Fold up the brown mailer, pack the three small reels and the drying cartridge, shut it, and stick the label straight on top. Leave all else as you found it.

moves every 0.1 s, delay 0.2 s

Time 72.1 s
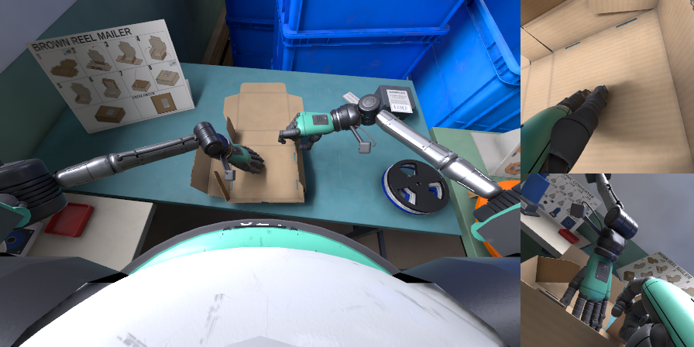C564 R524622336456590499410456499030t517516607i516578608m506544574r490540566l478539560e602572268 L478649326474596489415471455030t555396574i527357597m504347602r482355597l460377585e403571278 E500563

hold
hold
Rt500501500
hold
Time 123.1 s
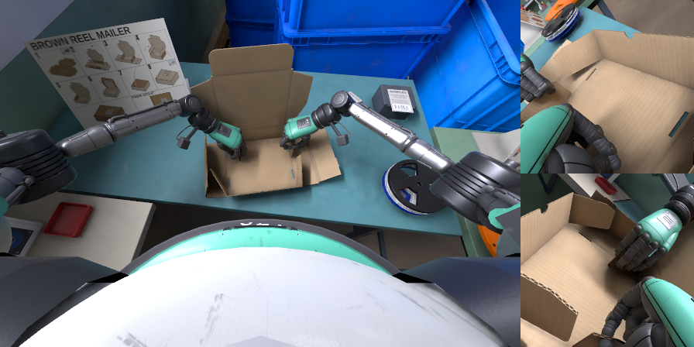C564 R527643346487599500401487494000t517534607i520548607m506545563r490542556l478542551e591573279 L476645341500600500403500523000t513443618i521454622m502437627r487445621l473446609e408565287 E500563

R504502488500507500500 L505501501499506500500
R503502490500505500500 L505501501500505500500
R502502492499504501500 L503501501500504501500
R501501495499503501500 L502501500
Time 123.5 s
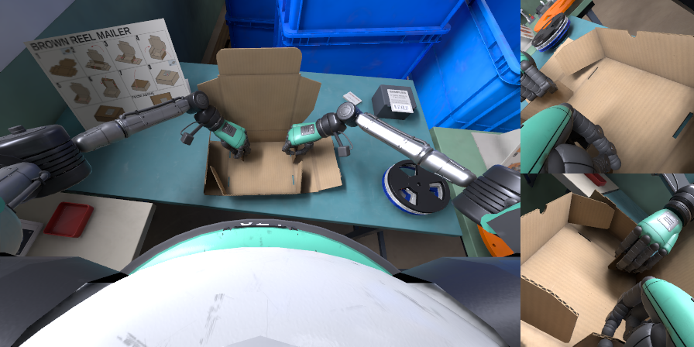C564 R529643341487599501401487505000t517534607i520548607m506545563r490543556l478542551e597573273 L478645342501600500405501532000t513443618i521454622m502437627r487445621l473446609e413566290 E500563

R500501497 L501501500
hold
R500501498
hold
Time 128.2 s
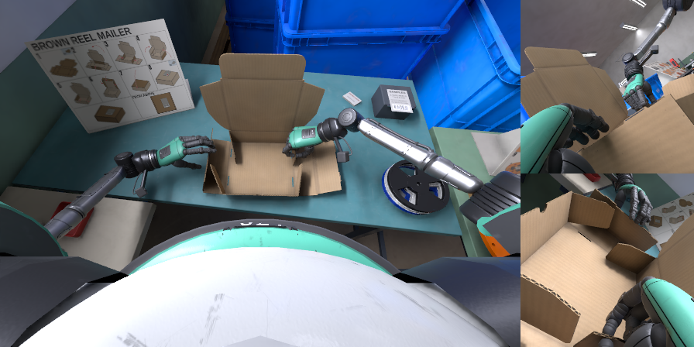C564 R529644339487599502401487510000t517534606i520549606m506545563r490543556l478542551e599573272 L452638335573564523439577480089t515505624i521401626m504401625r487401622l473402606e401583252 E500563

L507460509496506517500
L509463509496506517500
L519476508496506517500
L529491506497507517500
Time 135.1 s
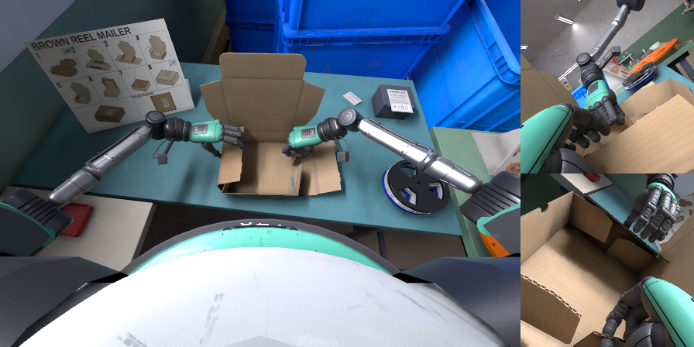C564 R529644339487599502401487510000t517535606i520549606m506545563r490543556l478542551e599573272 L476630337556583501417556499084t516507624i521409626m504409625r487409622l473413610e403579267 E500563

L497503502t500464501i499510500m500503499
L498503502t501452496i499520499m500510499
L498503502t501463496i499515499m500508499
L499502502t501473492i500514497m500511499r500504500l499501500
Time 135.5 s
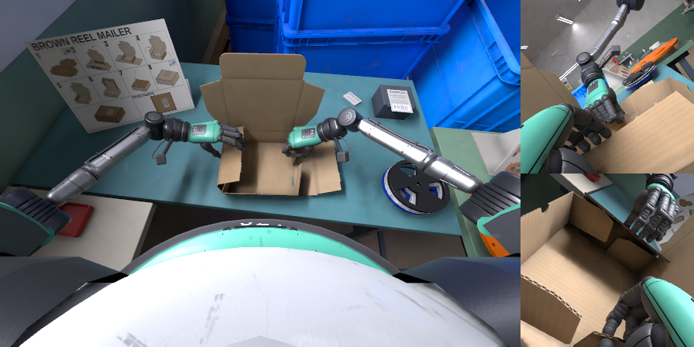C564 R529644339487599502401487510000t517535606i520549606m506545563r490543556l478542551e599573272 L475631337556583501417556499076t517502625i521411626m504410625r487413622l473413610e402578267 E500563

L502503501t500475491i500518496m500518498r500509500l499507500
L502503501t499485494i500514497m500515499r500514500l499512499
L502503501500500500500t498494498i500508499m500507500r500517500l500515499
L504504502500500505500t498500500i500499501m500501501r500514500l500512499
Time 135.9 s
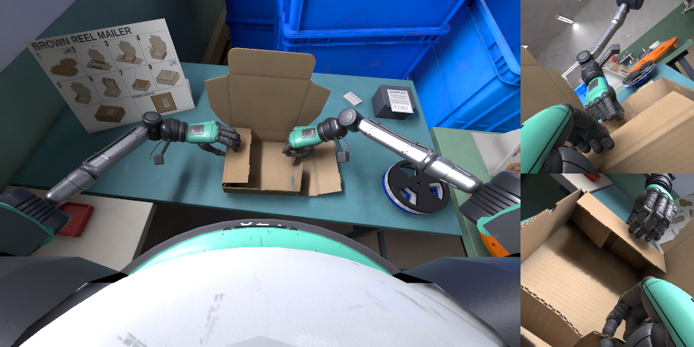C564 R529644340487599502401487510000t518535606i520549606m506545563r490543556l478542551e599573272 L473632338556583501417556499033t518474624i520427625m504423624r487414622l473414610e402578267 E500563

L505504503500500511500t499502501i500497501m500499501
L506503503499500513500
L506503503500500514500t499500500
L505504503500500514500t499500499i500498500m500499500
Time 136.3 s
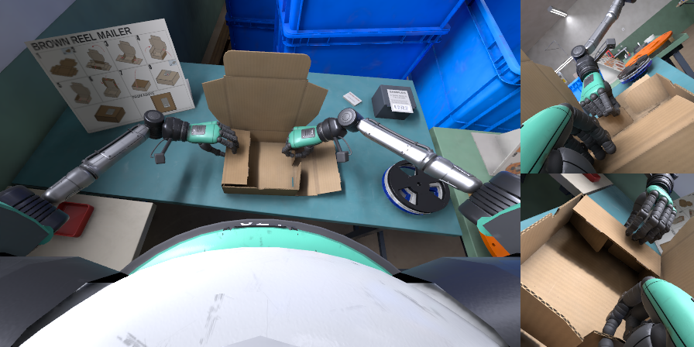C564 R529644339487599502401487510000t518535606i520549606m506545563r490543556l478542551e599573272 L473633338549587501413549499030t517477624i520433625m504432624r487434622l473431609e402577268 E500563

L504504503500500514500
L504504503500500514500t499499499
L503504503500500514500t499500500
L503504502499500515500i500499500
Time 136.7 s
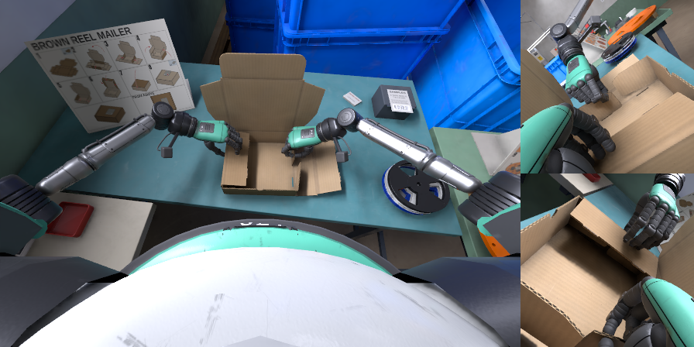C564 R528644339487599502401487510000t518535606i520549606m506545563r490543556l478542551e599573272 L474634338533594501406533499035t517481624i520431625m504431625r487434622l473432609e400574271 E500563

L503504502499500514500m500499501
L502504502500500508500t499500500
L500503502500500503500e500496504
L500502501
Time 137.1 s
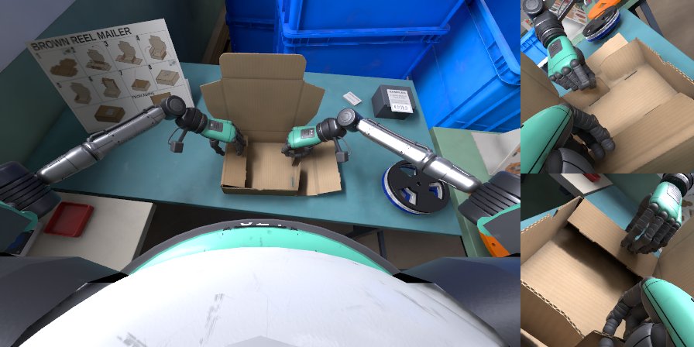C564 R528644339487599502401487510000t518535606i520549606m506545563r490543556l478542551e599573272 L475636339510600500400510499036t516481624i521429625m504431624r487435622l473432609e401571276 E500563

hold
L500503501t500497500i500501500m500501500
L497510498t500494500i500503500
L495517496
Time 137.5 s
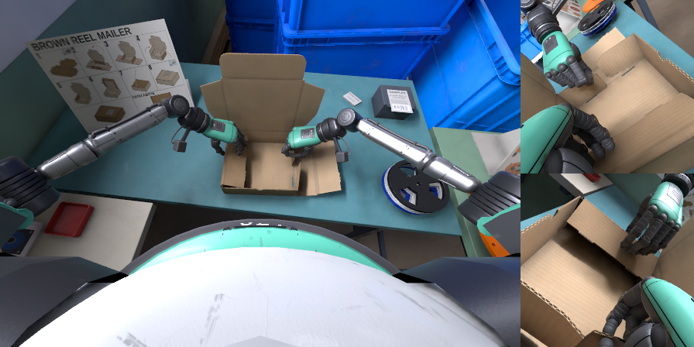C564 R528644339487599502401487510000t518535606i520549606m506545563r490543556l478542551e599573272 L475636339507600501400507499037t515481624i521429625m504430625r487435622l473432609e401570277 E500563

L495520495
L495518496m500501500
L496513498499500501500t500495499i500504499m500504500l500502500
L496508500l500503500
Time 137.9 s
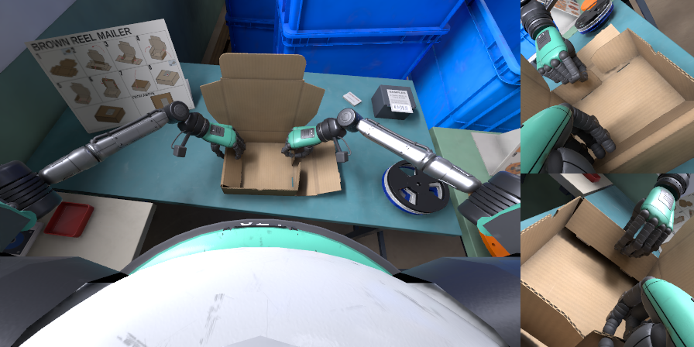C564 R528644339487599502401486510000t518535606i520549606m506545563r490543556l478542551e599573272 L474641338508600501400508499031t515477624i520431625m504430625r487433622l473432609e401571275 E500563

L497505501i500504500m500504500l500503500
L496505500500500502500t500497500i500503500m500503500l500503500
Lt500496500i500504500m500503500
L497504501t501494499i500505499m500504499r500502500l500502500
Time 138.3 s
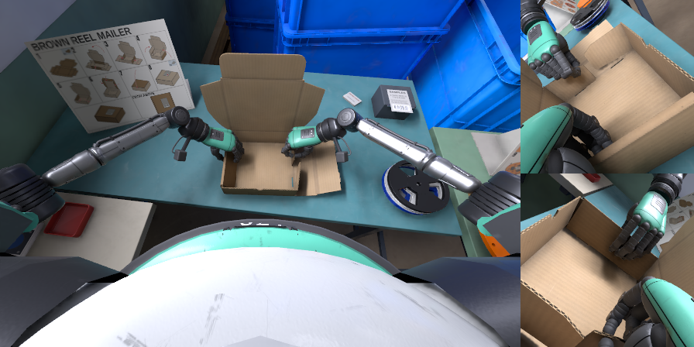C564 R528644339487599502401486510000t518535606i520549606m506545563r490543556l478542551e599573272 L473644337507600501400507499024t515473623i520434625m504433625r487434622l473435609e401572275 E500563

L497504501499499501500t501493498i500506499m500505499l500502500
L497504501499499502500t501493498i500506499m500505499l500503500
L497504501500500502500t500493499i500506499m500505500r500502499
L498504501t500493498i500506498m500505499r500502499
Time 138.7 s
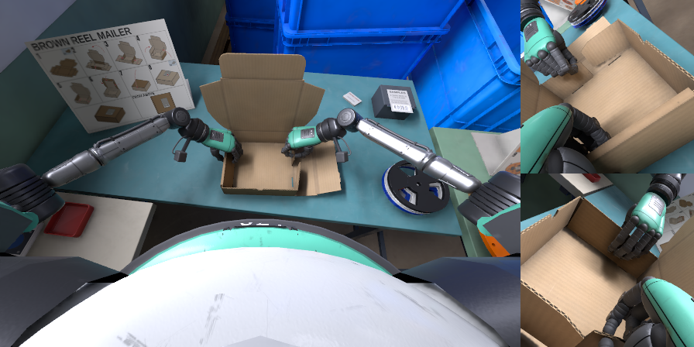C564 R528644339487599502401486510000t518535606i520549606m506545563r490543556l478542551e599573272 L472645337505600500400505499017t516468623i520437625m504436624r487435622l473437609e401572275 E500563

L497505501499500502500t500491498i500507498m500505499
Lt501491497i500507498m500505498l500502499
L497505501500500502500t501490497i500508498m500506499
Lt501489497
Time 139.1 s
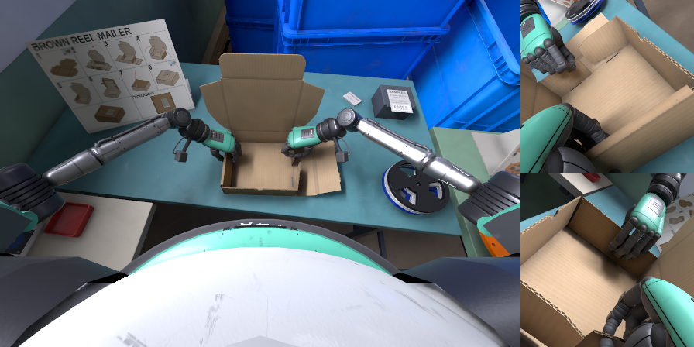C564 R528644339487599502401486510000t518535606i520549606m506545563r490543556l478542551e598573272 L471645337502600500400502499011t516465622i521439624m504439625r487437621l473439609e402572276 E500563

Lt501488496i500509497l500501500
L496506501t501486496m500506498r500501500
Lt501485495i499510497
Lm501507497
Lt501484494i499511497r500502500
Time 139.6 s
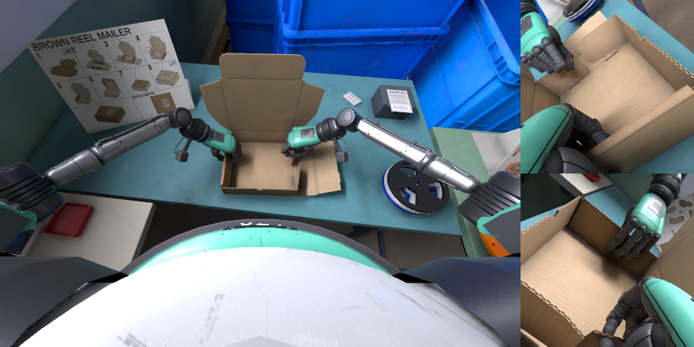C564 R528644340487599502401486510000t518535606i520549606m506545563r490543556l478542551e598573272 L471645337501600501400501499010t516465623i521440624m504439625r487438621l473440609e401572276 E500563

L498504501t501483493m501508497l501502500
L499503501t501482493i500512496
L499502501t502481492i500512495r501503499
L500501500t502478491i499514495m500510497
Lt502477491i499515495l500502499
Lt502475490
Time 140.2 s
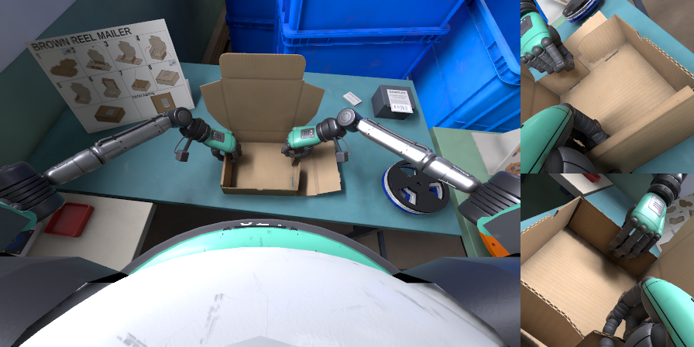C564 R528644339487599502401486510000t518535606i520549606m506545563r490543556l478542551e599573272 L471645337501600501400501499010t516465623i521440625m505439625r487438621l473440609e402571276 E500563

Lt502474489i499515494m500510496
Lt503472487i499517493m500511495
hold
Lt503470486i500518493m501512495
R500501501500500500500
Lt504468485m501512495r500502499
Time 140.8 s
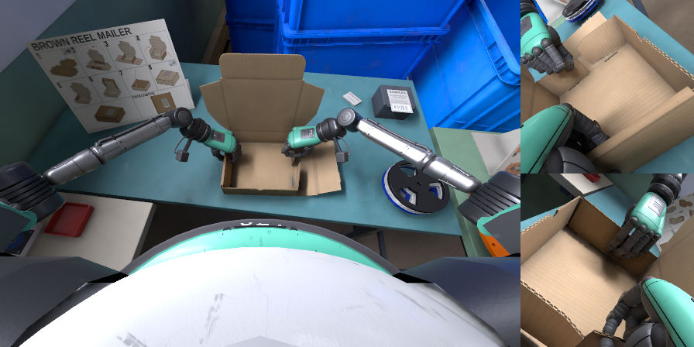C564 R528644339487599502401486510000t518535606i520549606m506545563r490543556l478542551e599573272 L471645337501600501400501499009t515465623i520442625m503441625r488439621l473441609e402571276 E500563

R500501501 Lt504467484i498519492
hold
R500500500500500500500 Lt504466482i499519491m501513494
hold
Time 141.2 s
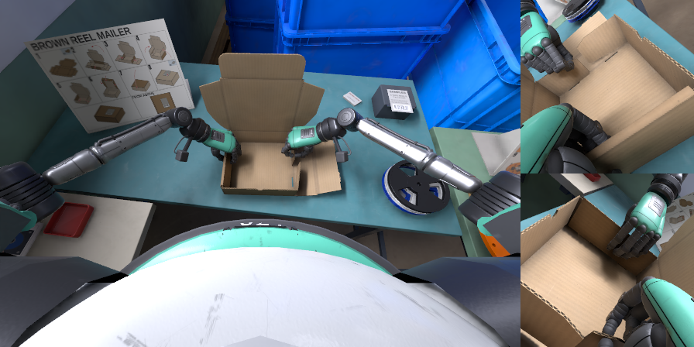C564 R528644339487599502401487510000t518535607i520549607m506545563r490543556l478542551e599573271 L471645337501600501400501499008t516465623i521442625m504441625r488440620l473441609e401571275 E500563

hold
Lt503468484i495519492m501512495r500501500l500501500
Rt503518487i505481484
Rt501509495i502490493 Lt501474489i496516494m500510496
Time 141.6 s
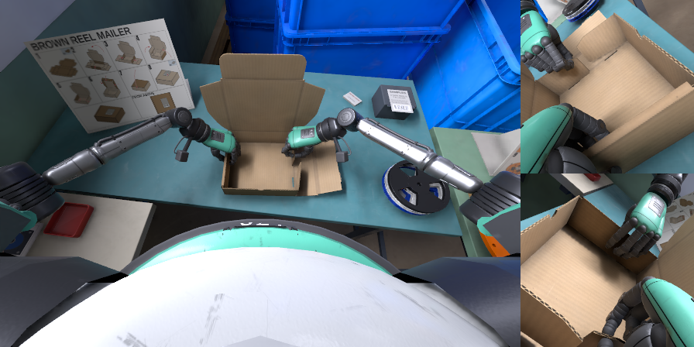C564 R528644339487599502401487510000t518535607i520549607m506545562r490543556l478542551e599573271 L471645337501600501400501499003t517462622i526445624m504444625r488441620l473442609e401571275 E500563

Rt500499500i500499500 Lt502480492i503512495m499508496l501501500
Ri500501500 Lt502484494i503509497m499507497r500499501
Rt500498500i500502501 Lt501487495i500508497m500506497
Rt500498500i500503501 Lt500490497i500506498
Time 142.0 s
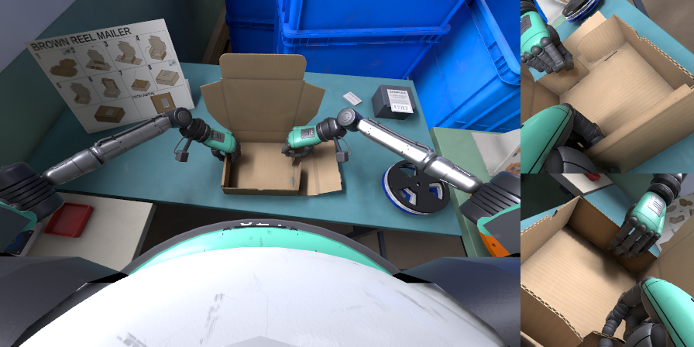C564 R528644339487599502401487510000t518535607i520549607m506545562r490543556l478542551e599573271 L471645337501600501400501499004t516463623i520444625m504443625r488441620l473442609e401571275 E500563

Rt500496500i499503501 Lt500491497m501505498l499500500
Rt500493500i498512500m500499505r500499502l500499501 Lt500492498i500505498
Rt500496500m500499506r500498506l501498505 Lt500493498
Rt500500499m500499508r500499505l500498504
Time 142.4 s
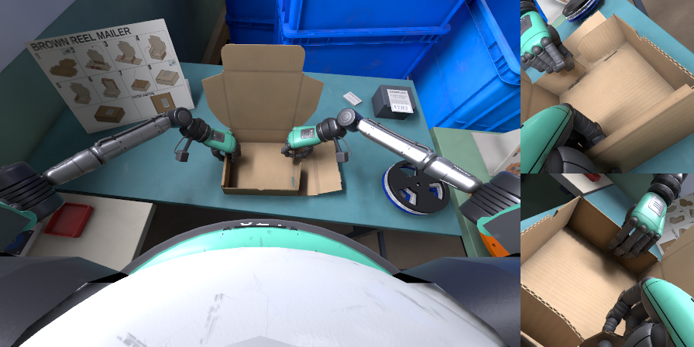C564 R528644339487599502401487510002t518532607i519551608m506545562r490543556l478542551e599573271 L471645337501600500400501499005t516464623i521444625m504443625r488440621l474442609e401571275 E500563

Rt500504499r500499503l501499506 Li500504499
Rm500501506r500498503 Lt500493498m500504498
Rm500500505r500498504l501500504 Lt500494498
Rt500501500m499500506l500500502
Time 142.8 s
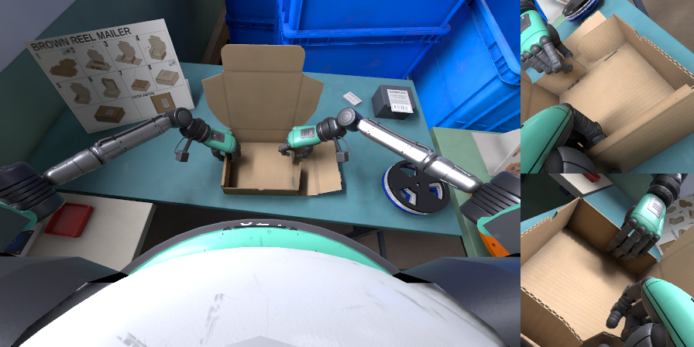C564 R528643339487599502401487510009t518529606i518562608m507544569r490541561l478539555e599573271 L471645337501600501400501499005t515464623i521444625m505443625r488440621l473442609e401571275 E500563

Rm499500506r500500502
R501496500499500500500m499500506r500501501l500500501
R501488498m500500506r500501501
R501478498m500500502r500501501
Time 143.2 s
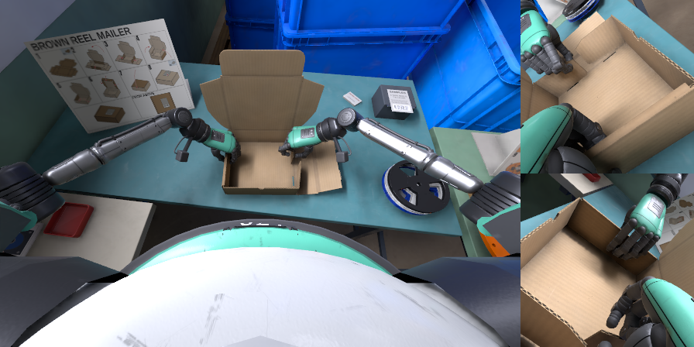C564 R528643339487599502401487510007t518531606i518563608m506544573r490539565l478539559e599573271 L471645337501600500400501499006t515464623i521444625m505443625r488440621l473442609e401571275 E500563

R500470499m500500498
R500475500m500499498
R500489500m500500498
R500498500m500500498
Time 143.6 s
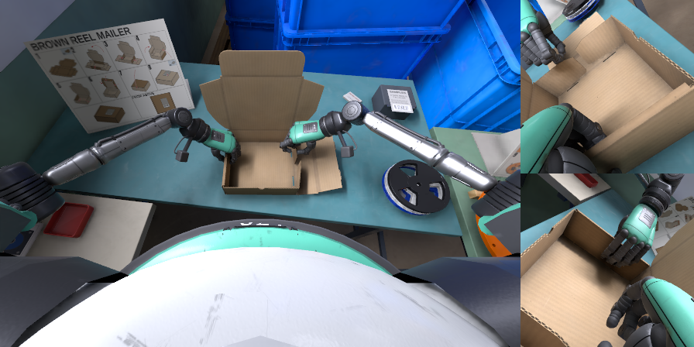C564 R528635338487599502401487510007t518532606i518563608m506544578r490540566l478539560e602570270 L471645337501600500400501499006t516464623i521444625m505443625r488440621l473442609e401571275 E500563

R500500500
Ri500499500
R487500495t500505500i501495500
R466499488500503500500
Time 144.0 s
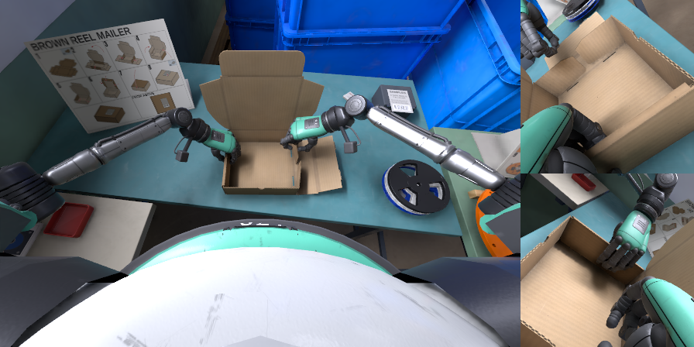C564 R528632338487599502401487510007t518532606i518563608m506543575r490540566l478539560e603569270 L471645337501600500400501499006t516464623i521444625m505443625r488440621l473442609e401571275 E500563

R451499483500505501500i501495500
R448499482500505501500i500495500
R449499482500505500500i500495500
R449498481500505500500t500501500i500495500e481510508
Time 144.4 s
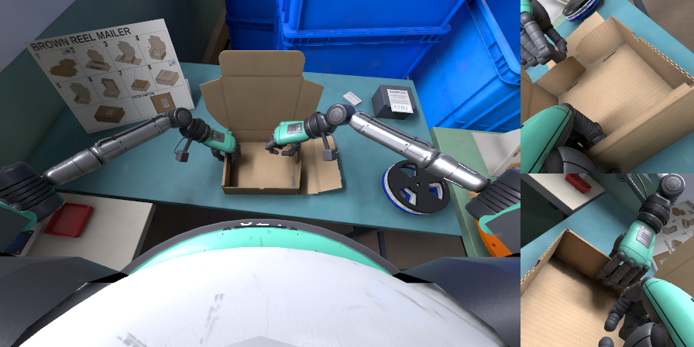C564 R513632333487599502402486514000t518536606i519557608m506543574r490540566l478539560e600571271 L471645337501600500400501499006t515464623i521444625m505443625r488440621l473442609e401571275 E500563

R449498481500505501500t500502500i501496499
R449499482500505501500t500503500
R449499482500504501500t500504500
R449499482500504501500t500504500i500499500
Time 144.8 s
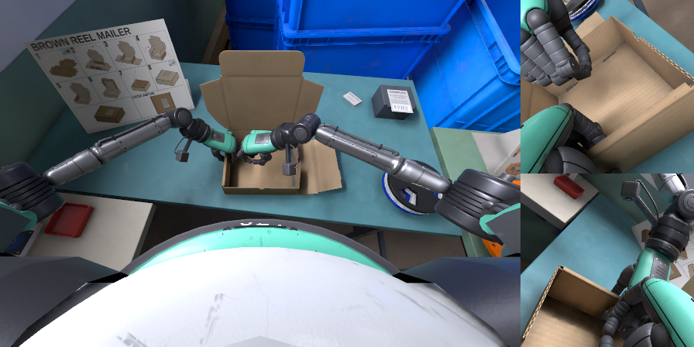C564 R491632326487599503403486522000t518538606i519552608m506543574r490540566l478539560e592576274 L471646337501600500400501499006t516464623i521444625m505443625r488440621l473442609e401571275 E500563

R459504486500504500500t500504500
R474511491501503500500t500502499i500497499m500500498r500500499l501500499
R489515495m500500497r500500497l500500497
R498514498m500500497
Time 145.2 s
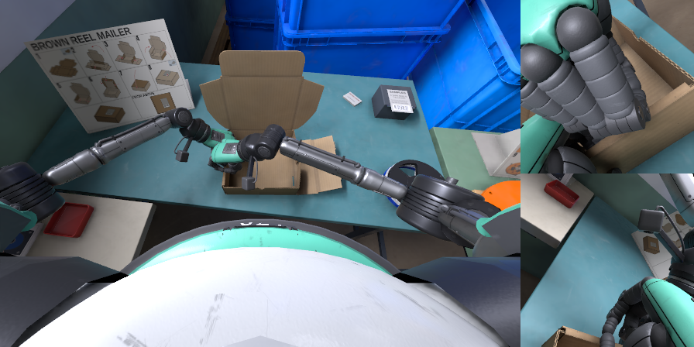C564 R472633319487599503405486527000t517541607i519552608m506543574r490540566l479539560e578583276 L471646337501600500400501499005t516464623i521444625m505443625r488440621l473442609e402571275 E500563

R501511500m500500497r500500497
R502510500m500500497r500501498l501501498
R503511500t502510495i502489493
Rt503517490i504483487m500500498r500501498l500501498 Lt501495499
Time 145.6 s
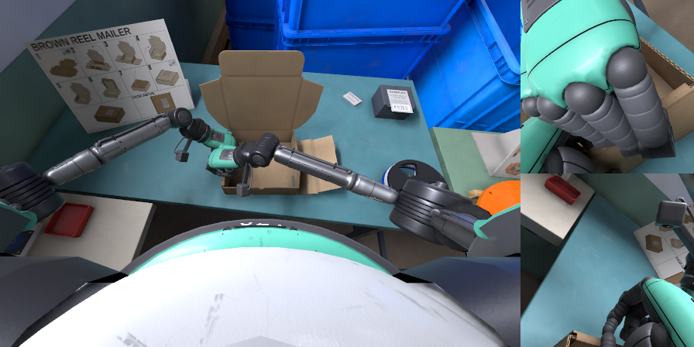C564 R470638319486599504405485528000t517541605i519551608m506543570r490540563l478539557e575585274 L471646337501600501400501499006t515464623i521444625m505443625r488440621l473442609e401571275 E500563

Rt504520487i505480484m500500497r500500497l500500498 L500500501
Rt503518488i504483487m500500497r500500497l500500498
Rt502513492i503487491m500500497r500501497l500501498 Lt501493498i499505498m500505498
R502500500t502509495i502491494m500500497r500501497l500501498 L500502501t502482494i499511496m500507497r500501500
